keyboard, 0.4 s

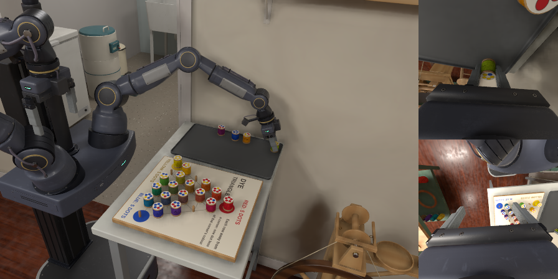R -368 420 717, 0 100 0, 35 0 94, 110. L 304 763 1133, 38 92 -9, 21 0 98, 32. Base. Camera 791, 2 55 84, 100 -4 0

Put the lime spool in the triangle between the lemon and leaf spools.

L> a1 r22 s1 x8
